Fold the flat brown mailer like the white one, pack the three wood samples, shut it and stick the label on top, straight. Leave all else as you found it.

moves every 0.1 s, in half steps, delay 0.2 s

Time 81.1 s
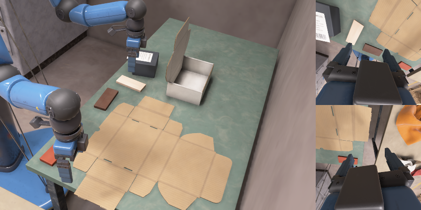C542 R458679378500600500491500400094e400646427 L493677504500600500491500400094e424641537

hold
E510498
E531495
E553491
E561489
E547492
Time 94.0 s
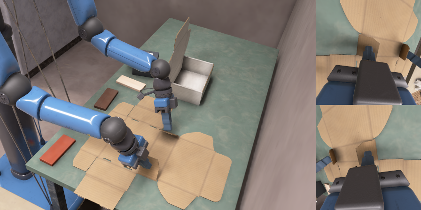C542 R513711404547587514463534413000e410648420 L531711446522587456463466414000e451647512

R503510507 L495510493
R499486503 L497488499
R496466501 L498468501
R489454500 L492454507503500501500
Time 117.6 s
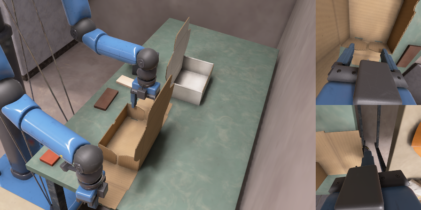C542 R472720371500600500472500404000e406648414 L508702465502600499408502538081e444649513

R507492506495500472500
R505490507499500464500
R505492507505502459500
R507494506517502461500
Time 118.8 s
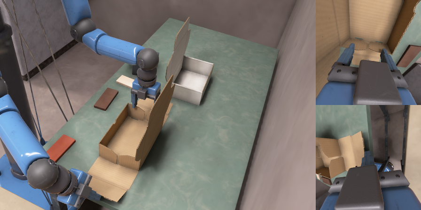C542 R474714375553581523469544416000e392652420 L508702464502600500408502538080e444649513

R529454540499506487531
R533454545497506488500
R535458551497506488521
R537466554496506491500
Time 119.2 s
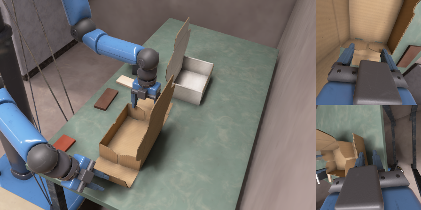C542 R479705383563575521468550419034e387652426 L508702464502600499407503538080e444649513

R537478556498504494500
R536492557
R531504557
R527514552
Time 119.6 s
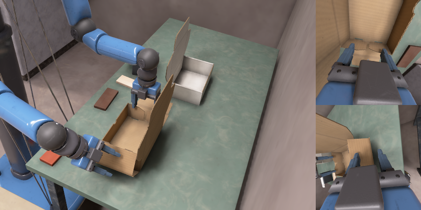C542 R486697395568571517468550419055e381652431 L508702464502600499407502538080e444649513

R522520545
R520524539
R519526536496500501497
R513526523483500507500
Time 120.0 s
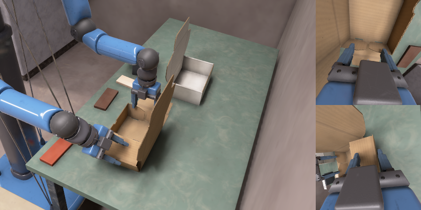C542 R491699407568571517468550419055e379652431 L508702464503600499407503538080e444649513

R507526512470498512500
R504532505462498517486
R504530499458500519485
R503530497462500517500
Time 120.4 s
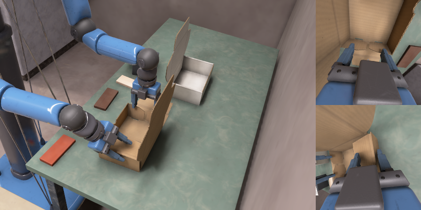C542 R493704412566575508466539414052e379652430 L508702464502600499407503538080e444649513

R503532497468500513500
R502534495476500510500
R502534495484500509500
R503536497491500506500
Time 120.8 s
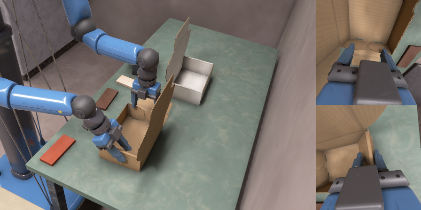C542 R493709412557581487464510407037e382652428 L508702464502600499407502538080e444649513

R501532497495500504489
R499514492494500502500
R496504484494502502480
R494498481494502502500
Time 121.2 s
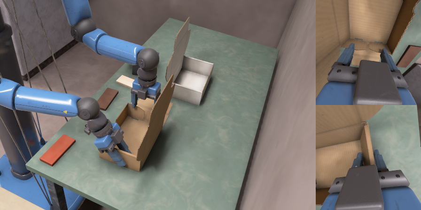C542 R493715412554582480464501407037e384652428 L508702464502600499407502538080e444649513

R494496481494500502463
R497498482
R499500487
hold
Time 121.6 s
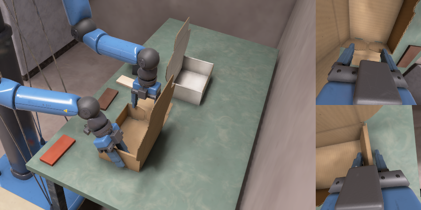C542 R492715410552582477463497407038e383652428 L508702464502600499407502538080e444649513

hold
hold
R502506495
hold
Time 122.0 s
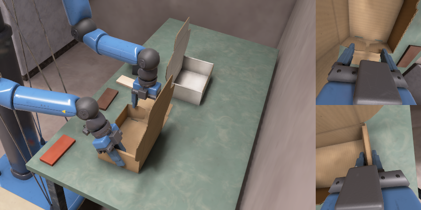C542 R492714409553582478463499407022e383652428 L508702464502600499407502538080e444649513

hold
hold
hold
hold
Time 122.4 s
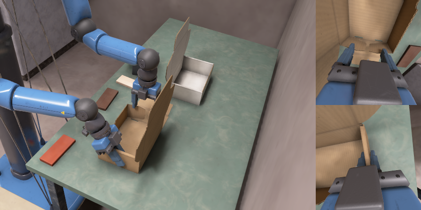C542 R492714408553582478463499407015e383652428 L508702464502600500407502538080e444649513

R504502500
R504502500
hold
hold
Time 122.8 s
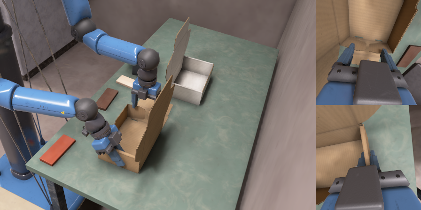C542 R492714408553582478463499407014e383652428 L508702464502600500407502538080e444649513

R505510502494500502507
R506516504
R506518504
R507522506
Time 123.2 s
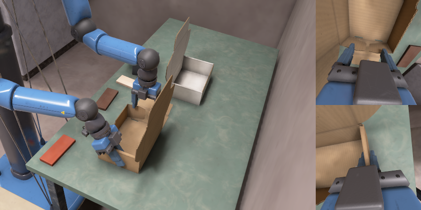C542 R491714408553582478464498407013e383652428 L508702464502600500407502538080e444649513

R507528506
R505532507496502500507
R504532505
hold
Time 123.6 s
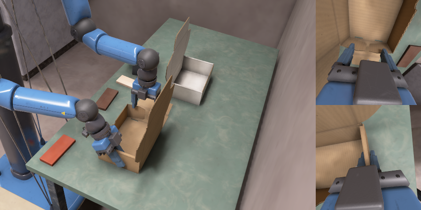C542 R492715408553582478464498407014e384652428 L508702464502600500408502538080e445649513

R506530504496502500500
hold
hold
R508524503497502497490 L501512502
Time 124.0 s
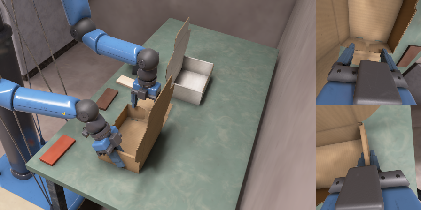C542 R491716408552583478464498407014e384652428 L508702464502600500408502538080e445649513

R508520503499502496500 L501500504499498503460
R509514501500502496500 L502482506499494503460
R508510499500502494500 L504464509501486502460
R506510498500502494500 L499470520501472502500
